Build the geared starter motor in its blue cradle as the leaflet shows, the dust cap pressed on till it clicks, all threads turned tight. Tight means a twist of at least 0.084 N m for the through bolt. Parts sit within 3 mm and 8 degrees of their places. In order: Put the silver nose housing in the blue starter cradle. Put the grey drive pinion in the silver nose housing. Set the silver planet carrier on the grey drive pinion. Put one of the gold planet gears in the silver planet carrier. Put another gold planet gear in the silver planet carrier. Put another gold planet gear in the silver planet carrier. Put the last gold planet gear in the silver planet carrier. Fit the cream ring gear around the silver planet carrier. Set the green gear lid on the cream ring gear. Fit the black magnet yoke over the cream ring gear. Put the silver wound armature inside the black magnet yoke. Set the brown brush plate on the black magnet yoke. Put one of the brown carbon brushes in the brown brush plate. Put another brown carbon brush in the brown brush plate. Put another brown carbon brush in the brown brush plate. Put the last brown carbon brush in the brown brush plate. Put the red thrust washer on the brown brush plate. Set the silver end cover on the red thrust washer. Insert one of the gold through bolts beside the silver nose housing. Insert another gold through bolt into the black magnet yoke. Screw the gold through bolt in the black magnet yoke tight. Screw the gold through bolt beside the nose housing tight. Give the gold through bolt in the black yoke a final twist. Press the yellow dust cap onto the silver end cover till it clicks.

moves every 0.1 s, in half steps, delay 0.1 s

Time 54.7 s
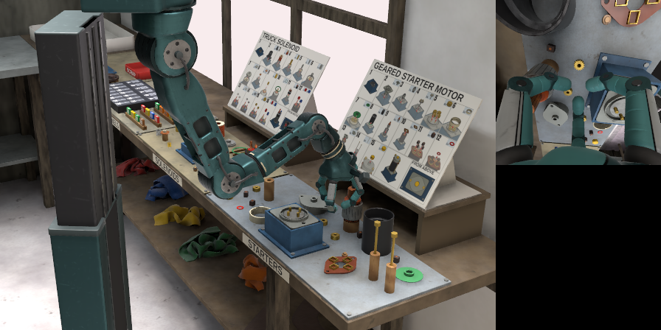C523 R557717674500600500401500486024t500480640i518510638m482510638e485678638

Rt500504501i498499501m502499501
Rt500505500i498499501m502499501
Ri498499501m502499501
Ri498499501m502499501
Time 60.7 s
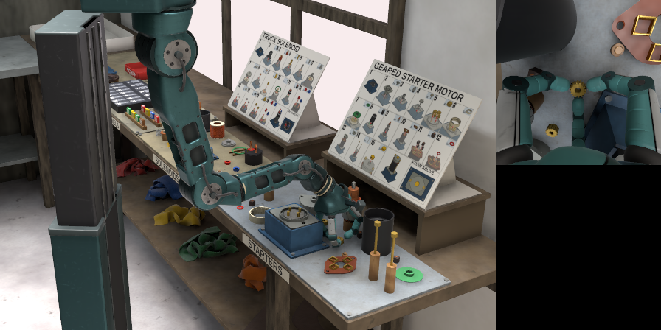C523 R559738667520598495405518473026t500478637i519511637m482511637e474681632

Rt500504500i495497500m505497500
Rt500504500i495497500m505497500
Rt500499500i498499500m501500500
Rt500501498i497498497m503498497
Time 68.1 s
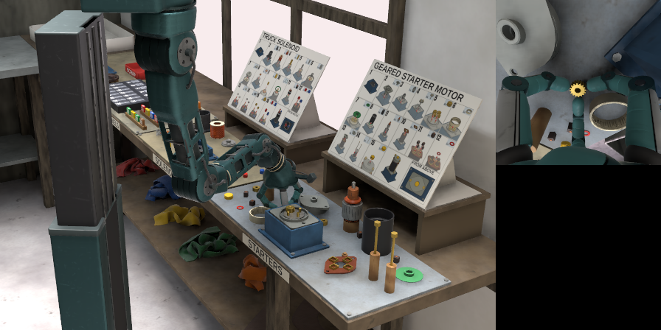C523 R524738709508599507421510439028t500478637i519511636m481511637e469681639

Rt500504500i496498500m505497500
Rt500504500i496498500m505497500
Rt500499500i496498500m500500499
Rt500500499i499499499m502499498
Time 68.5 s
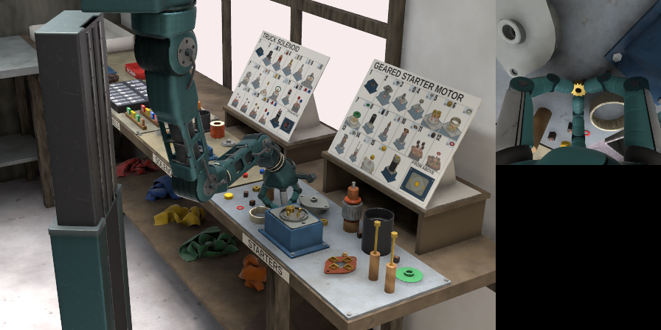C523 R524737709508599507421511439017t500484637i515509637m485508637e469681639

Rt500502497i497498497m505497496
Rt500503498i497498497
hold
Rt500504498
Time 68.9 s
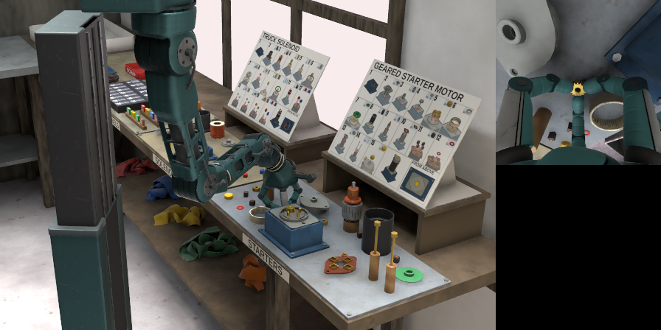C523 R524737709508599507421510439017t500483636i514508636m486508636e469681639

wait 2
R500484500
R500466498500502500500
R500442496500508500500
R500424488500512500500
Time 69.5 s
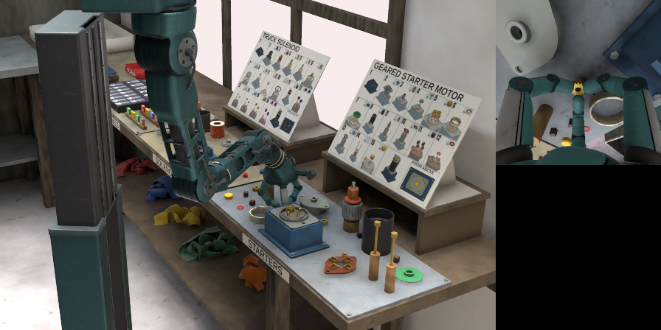C523 R524734709508599507421511440016t500484636i514508636m486508636e469681639

R503416474500514500500i496497497m505497497
R503420456500518500500t500504497i495497497m505496497
R502436436498520500500i495496496m506496496
R502458418498520500500t500505497i494496496m506495496
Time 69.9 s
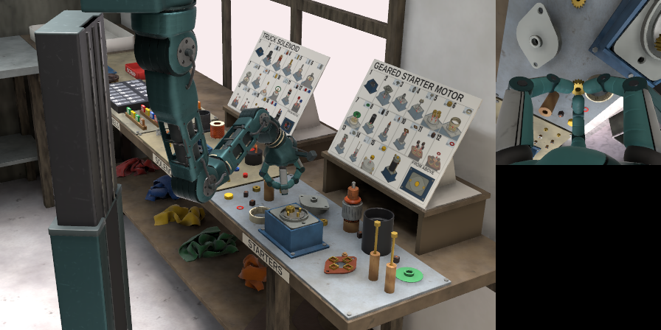C523 R525717703509599506415511449016t500484636i514508636m486508636e469681638

R504478408500520500500i494496496m506495496
R504494406500520502500i494496496m506495496
R504502408498518500500i494496496m506495496
R504508416498514500500
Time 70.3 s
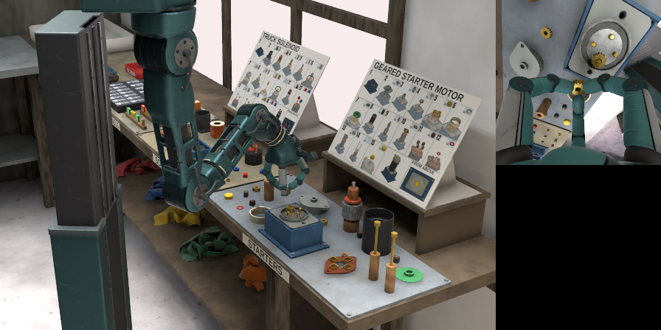C523 R525711684510599505408511463016t500484636i514508636m486508636e464683629

R502512438498510500500t500504498i495496497m505496497
R501514462500506500500i496497497m504496497
R500510484i496497497m504496497
R500504496498500500500t500503497i496497497m504496497
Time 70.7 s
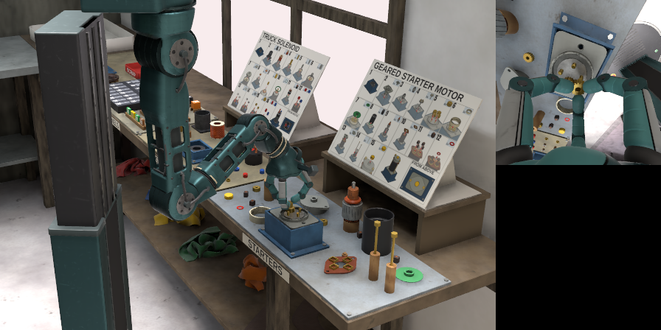C523 R526713670510599504405511471016t500484637i514508636m486508637e458683622

Ri496497497m504496497
Ri496497497m504496497
Rt500503498i497497497m504496497
R500500500500500504500i497497497m504496497
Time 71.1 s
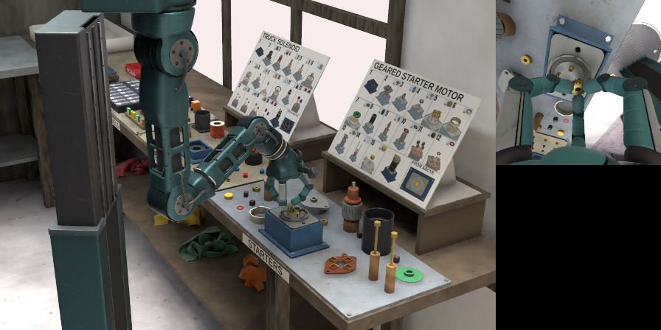C523 R526713669510599503405510470016t500484636i514508636m486508637e458683622

R502502502502500508500i497497497m504496497
R502504502502500512500i497497497m504496497
R502508502502500512500i497497497m504496497
R502514502i497497497m504496497
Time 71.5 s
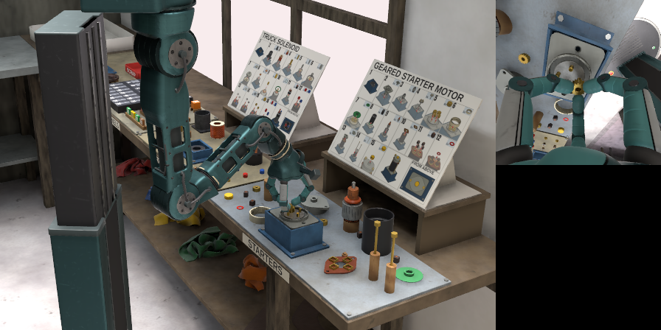C523 R526714670504600504405505471016t500484636i514508636m486508637e460683624

R500518500500500502500i497497497m504496497
R496518500i497497497m504496497
R498516500i497497498m504496497
R500510500i497497498m503496497
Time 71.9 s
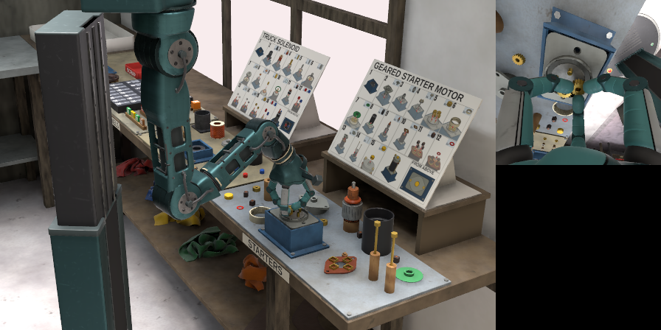C523 R526717670501600504404503471016t500484636i515508635m486508637e460683624

R500504500i497497498m503496497
Rt500504498i496496497m504496497
Ri495496497m504495497
Rt500503498i496497497m504496497
Rt500501499i499499499m501499499
R500500500t500499500i501500500m499500500
Rt500498500i501501500m499501500
R500496500t500497500i502501500m498501500
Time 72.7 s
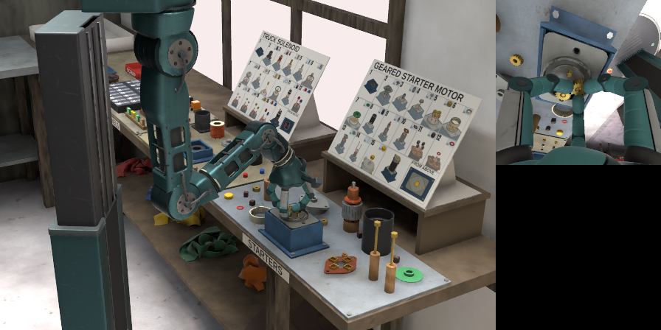C523 R526719670501600504404503471017t500483636i515508635m486508636e459683623

R500482502m497502500
R498470510
R491468540500498500500i501501501
R482476570498496500500
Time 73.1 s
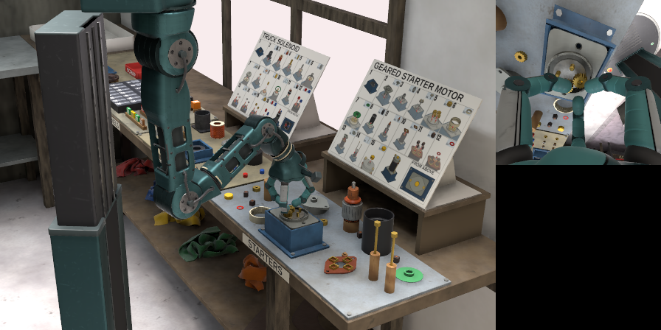C523 R525714672502600505405503470022t500480636i516509636m483510636e461683624

R478490589498496502500t500499501
R476502599498496502500
R474510599498496500500
R474514597500494500500
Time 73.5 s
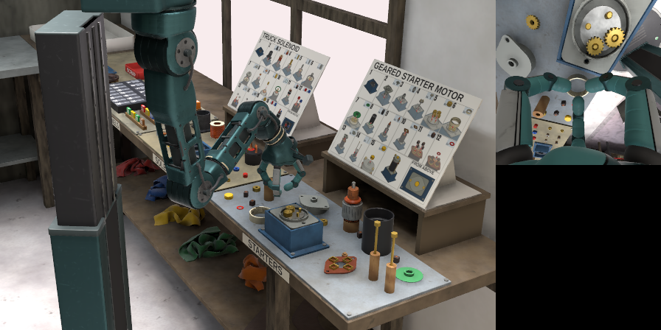C523 R520713692501600503406502467023t500480637i517510636m483510636e467682634

R476514597500494500500
R476516597500494502500
R476518597500494502500
R474520597500494500500
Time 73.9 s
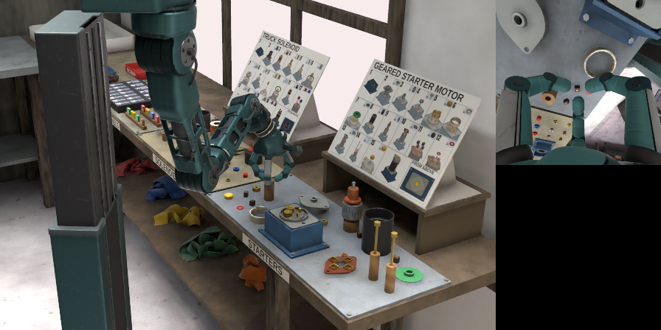C523 R515716713500600502407501463024t500480637i517510636m483510636e471679647

R474520597500494500500
R476522595500494500500
R478524589500496500500
R478528581500496500500
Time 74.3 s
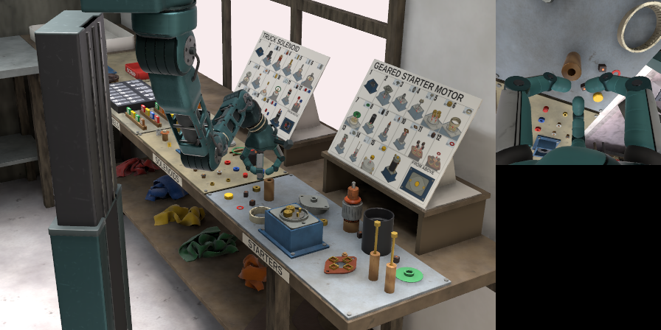C523 R509721734500600500409500459024t500480637i517510636m483510636e472672663

R485530560
R491528534500498500500
R496516514
hold
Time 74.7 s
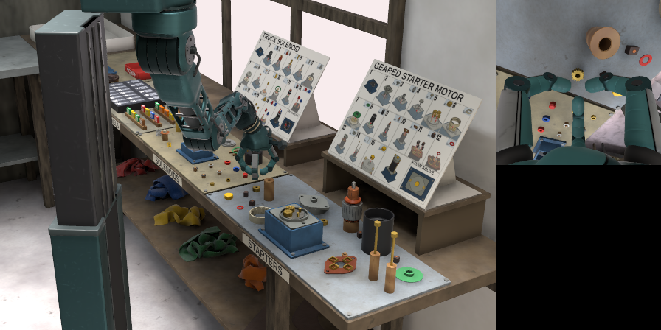C523 R506727746500600499410500457024t500480637i517510636m483510636e473664675

hold
hold
hold
R502514498t500498500i503502500m498501500
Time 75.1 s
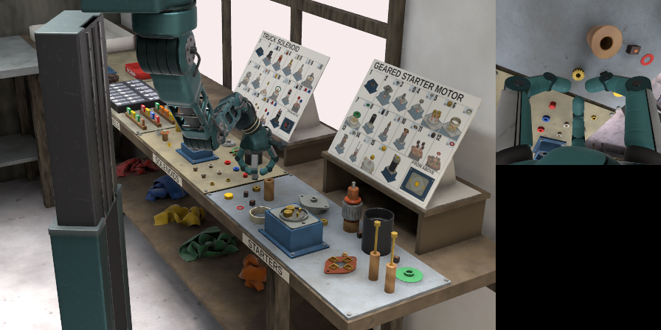C523 R506727746500600500410500457024t500480637i517510636m483510636e473664675

R504528496
R502534498m498501500
R500536498
R500532500
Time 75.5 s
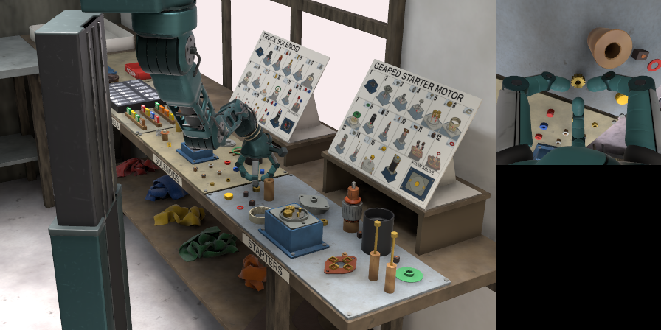C523 R507733746500600500410500457028t500478637i520511636m481511636e473664675

R500522500
R500510500
hold
hold
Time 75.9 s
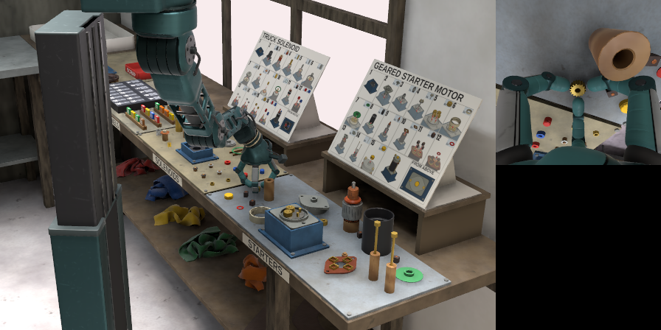C523 R507737746500600500410500457029t500478637i520512636m480511636e473662677

Rt500504500i498499500m502499500
Rt500506500i496498500m504498500
Ri496498500
Rt500504500i496498500m504498500
Rt500504500i496498500m504498500
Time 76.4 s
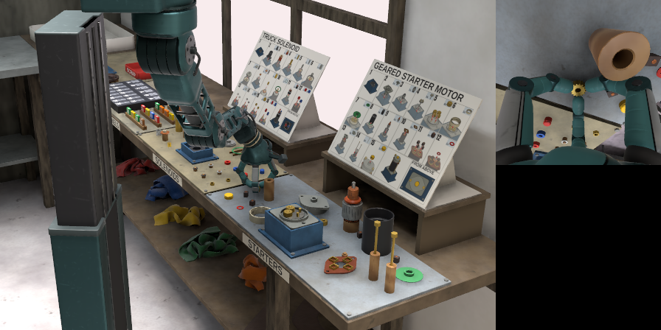C523 R507737745500600500410500457020t500483637i517510636m484509636e473663677

Rt500504500i496498500m504498500
Rt500498500i496497500m499500500
Rt500501498i498499498m503499498
Rt500503497i495497496m505497496
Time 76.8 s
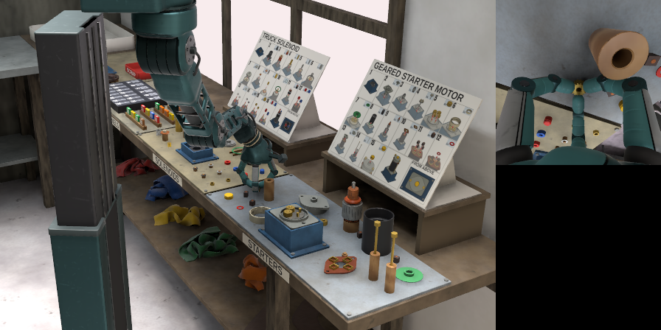C523 R507737745500600500410500457016t500484637i514508637m485509637e473662677

Ri497498497
hold
Ri496498497
Rt500505497m506496496
Rm506496496
Rm506496496
R500498500i495497496m506496496
R500482500m507495496
R502460498500504500500m507495496
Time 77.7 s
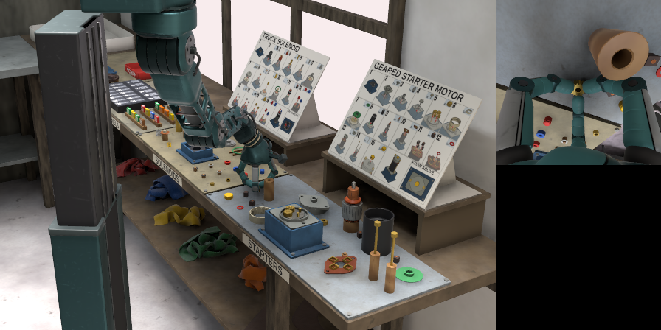C523 R507737745500600500410500457016t500484637i514508636m485509637e473663676

R506432486500508500500m507495495
R511414470500512500500
R519416448500516500500m507495495
R526430429500520502500t500506497i494496496m507495495
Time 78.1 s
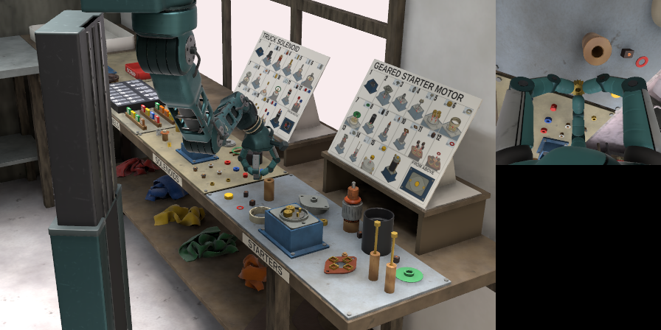C523 R508724742501600500407501462016t500484637i514508636m485509637e473666672

R534448413500522502500i494496496m507494495
R538466405498522500500i494496496m507494495
R540482399498522500500m507494494
R539492397498524500500m507494494
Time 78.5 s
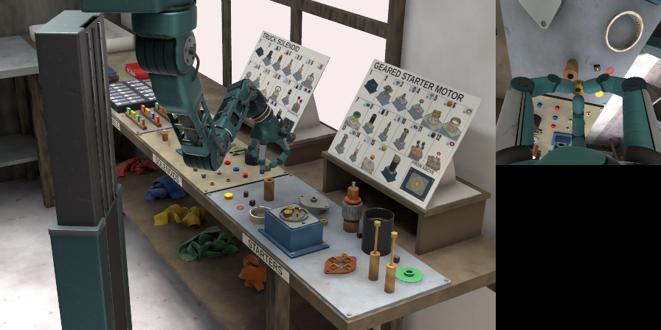C523 R515711725500600501403500477016t500484637i514508636m485509637e474673661

R539496397498524500500m507494494
R541500397498522500500m507494494
R541502397498522500500i494496496m507494495
R538502399498520500500i494496496m507494495
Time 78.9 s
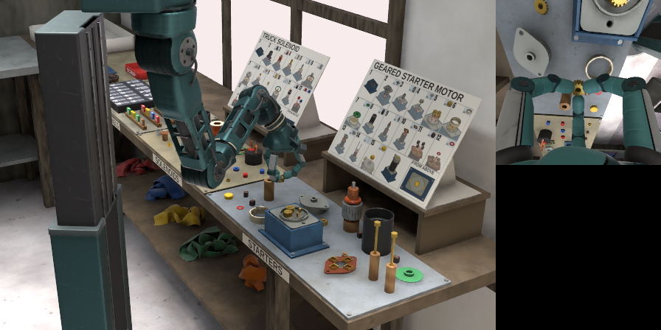C523 R523710702500600501400500495016t500484637i514508636m485509637e474678648

R536506403498518500500i494496496m507494495
R534508409498516500500m507494494
R528512431498510500500m507494494
R519514454498506498500m507494494
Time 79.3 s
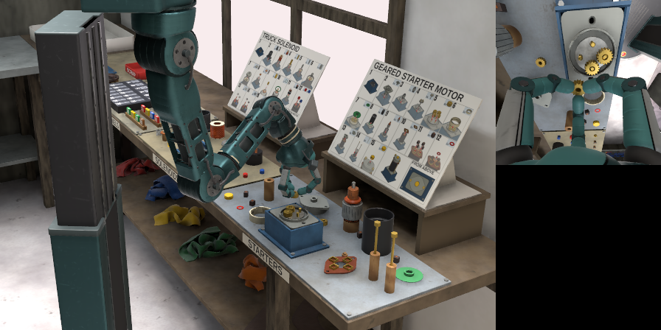C523 R531711680500600500400500509016t500484637i514508637m485509637e473681638

R509508478i495496496m507494495
R502502494500502500500i495496496m507494495
Ri495496496m507493495
Rt500506496i495496496m507493494
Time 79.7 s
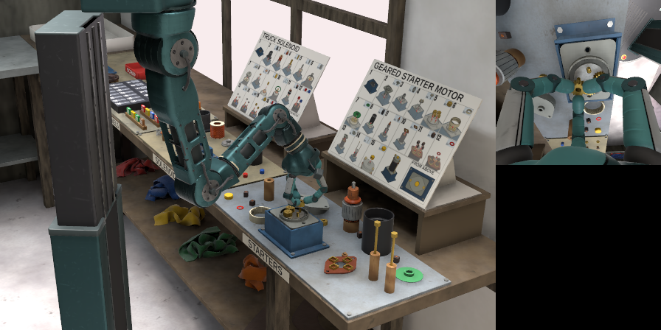C523 R534713674500600500401500512016t500484637i514508637m485509637e472681635

Ri495496496m507493494
R498502500502500496500i495496496m507493494
R498506500504500494500m507493494
R498512500504498496500m507493494
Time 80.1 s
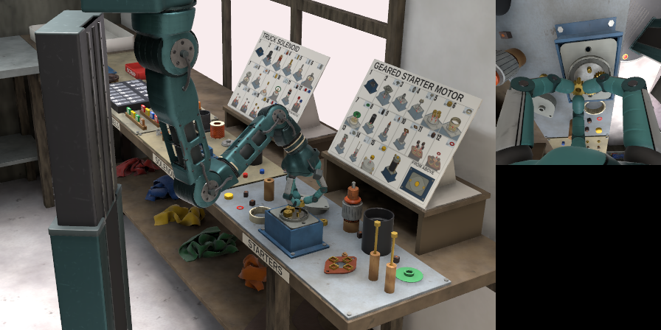C523 R534714674502600501401502512016t500484637i514508637m485509637e471682634

R500516500m507493494
R500520498m507493494
R500520500t500505496i495496496m507493494
R500512500t500506496i495496496m507493494
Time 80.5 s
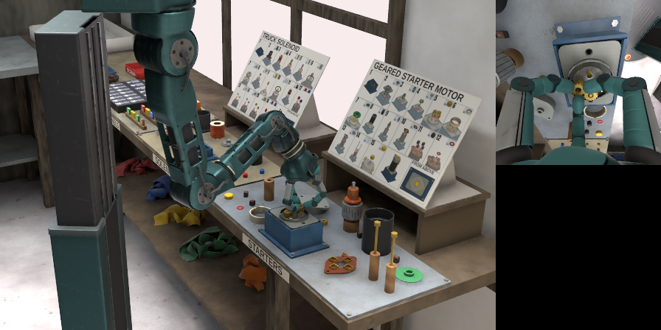C523 R534717674503600503401502512016t500484637i514508636m485509637e469682633

Ri495496496m507493494
Ri495496496m507493494
Rt500505496i495496496m507493494
Rt500504497i496497497m505495496
Rt500501499i499499499m502498499
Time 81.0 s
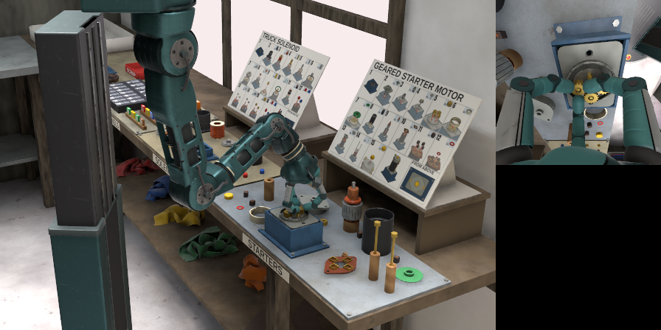C523 R534718674503600503401503511016t500484637i514508636m485509637e469682632

R500498500t500499500i501500500m499500500
R500496500t500498500i501501500m499501500
R500494500t500497500i502501500m498501500
R500486500500504500500t500496500i503502500m497502500
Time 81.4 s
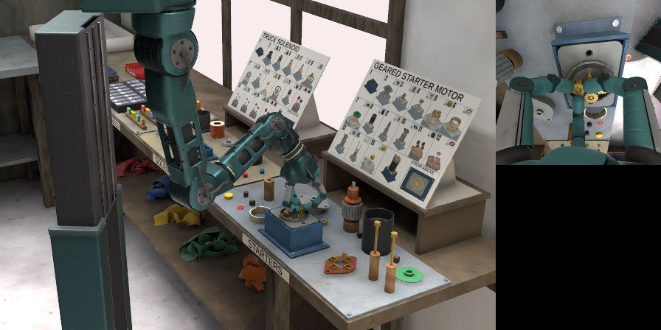C523 R534718674503600503401502512017t500484637i514508636m485509637e469682632

R502474502500508500500m498501500
R510470510500518500500
R516476518500528500500
R521490523500534502500
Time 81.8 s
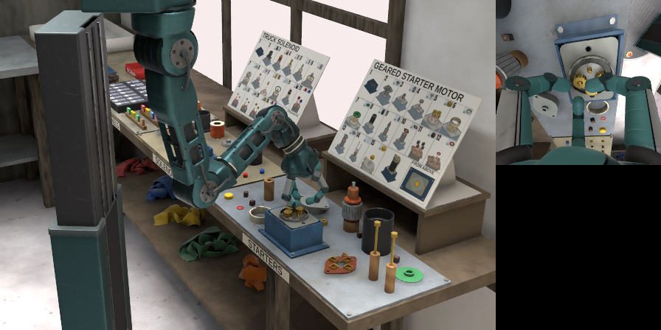C523 R535713675503600503402503519024t500480637i517510636m482510637e471682635

R523502525500536502500
R523508523500536502500
R522512521500536502500
R520514520500536502500
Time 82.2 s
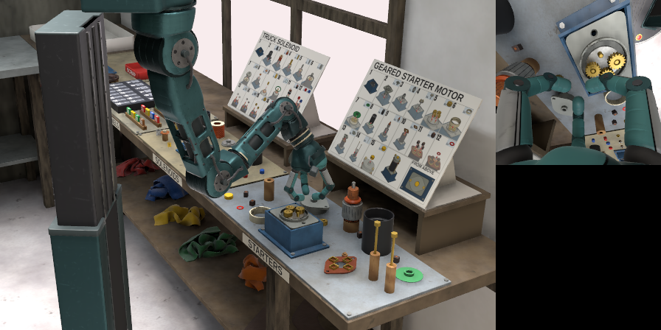C523 R540713680502600502410501544024t500480637i517510636m482510637e479679643

R518514520500536502500
R518514518500534500500
R518514518500534500500
R518516518500536502500
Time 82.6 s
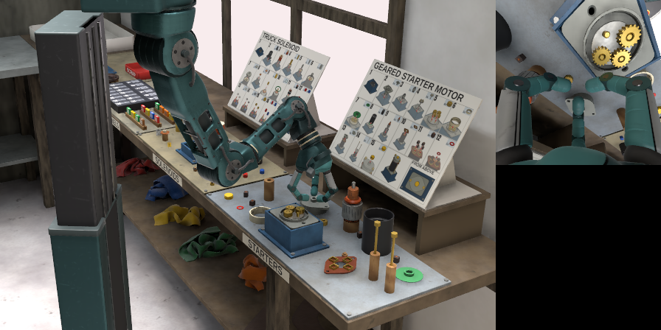C523 R544716684502600501425500567024t500480637i517510636m482510637e485675650

R518518518500536502500
R520520518500536502500
R518522520500536502500
R518524520500534500500
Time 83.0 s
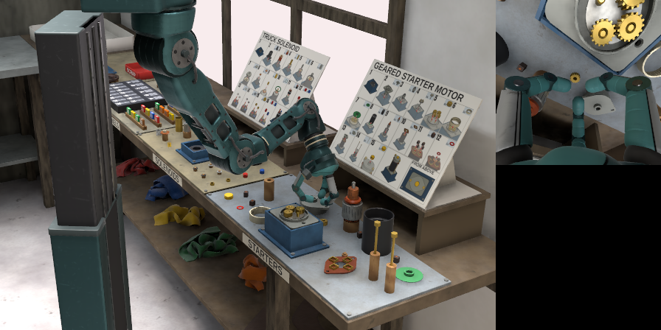C523 R548720688501600501447500585024t500480637i517510636m482510637e492669656

R516526516498532500500
R512524510500526502500
R506520506500518500500
R502512502
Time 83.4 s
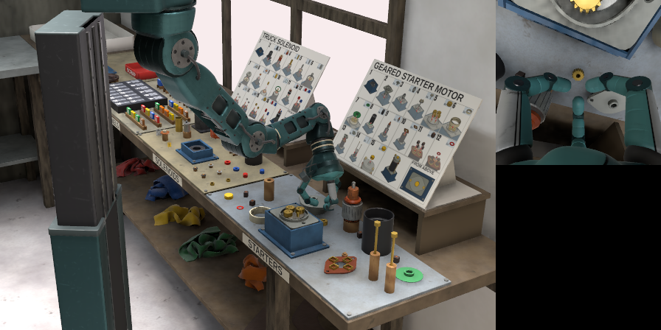C523 R551726692500600500468500595024t500480637i517510636m482510637e499662662

hold
hold
R500512500t500498500i502501500m498501500
R500528500
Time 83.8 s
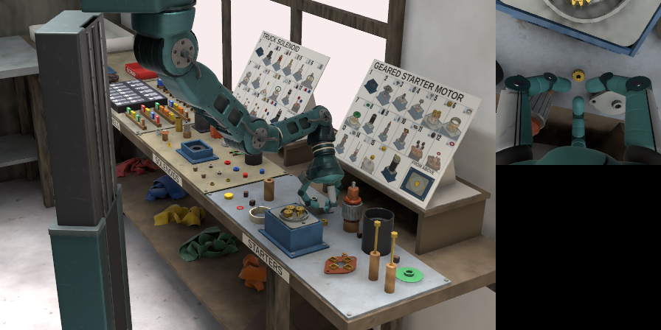C523 R551727692500600500472500596024t500480637i517510636m482510637e499661663

R500536502t500498500i502501500
R500536502
R500530500
R500522500
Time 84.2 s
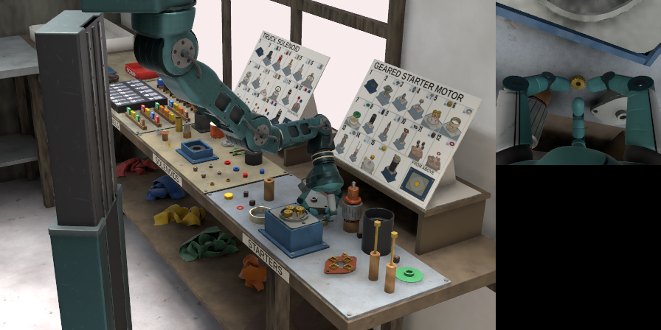C523 R551734692500600500471500596028t500478637i519511637m481511637e501659665

hold
hold
R500500498
hold
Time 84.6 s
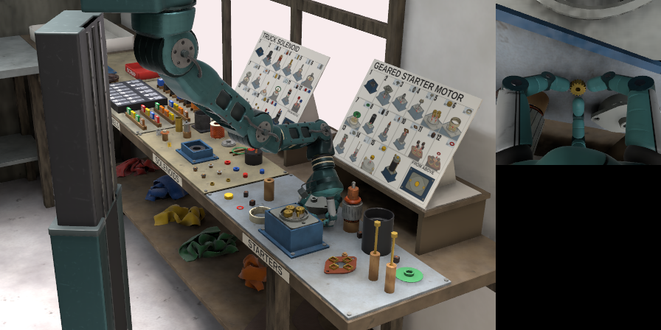C523 R551737693500600500471500596029t500477637i520511637m481511637e502658666

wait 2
Rt500506500i496497500m505497500
hold
Rt500505500i496497500
Rt500504500i495497500m505497500
